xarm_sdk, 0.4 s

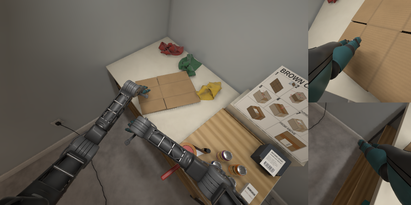R 374 128 868, -24 -25 -94, 63 69 -35, 29, tips 56 104 74, 27 144 97, 4 153 101, -17 145 98. L 625 172 854, -19 3 -98, -98 8 19, 30, tips 55 -104 74, 27 -144 96, 5 -154 102, -17 -145 97. Base. Head 10 62. Camera 223 11 1598, 46 8 -88, 17 -98 0
right.set_servo_cartesian([373.6, 127.5, 867.6, -159.8, -0.1, 137.4])
right.set_gripper_position(261)
right.move_thumb(55.6, 103.9, 74.3)
right.move_index(27.1, 143.6, 97.0)
right.move_middle(4.3, 153.0, 101.5)
right.move_ring(-17.3, 144.8, 97.7)
left.set_servo_cartesian([625.1, 171.8, 854.4, 168.8, 0.6, -94.6])
left.set_gripper_position(262)
left.move_thumb(55.4, -104.1, 74.1)
left.move_index(26.6, -143.6, 96.3)
left.move_middle(4.6, -153.6, 102.2)
left.move_ring(-17.2, -144.5, 97.4)
base.move(0.0, 0.0, 0.0)
head.move(10.0, 62.0)

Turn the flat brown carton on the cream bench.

right.set_servo_cartesian([373.6, 127.5, 867.5, -159.8, -0.1, 137.4])
right.set_gripper_position(265)
right.move_thumb(55.2, 104.0, 74.4)
right.move_index(27.2, 142.8, 97.9)
right.move_middle(4.3, 153.7, 101.5)
right.move_ring(-17.5, 144.3, 98.4)
left.set_servo_cartesian([563.3, 86.3, 868.5, 162.3, 0.1, -104.8])
left.set_gripper_position(261)
left.move_thumb(55.4, -104.0, 75.0)
left.move_index(26.4, -144.4, 95.9)
left.move_middle(4.6, -153.8, 102.4)
base.move(-0.1, 0.0, 0.0)
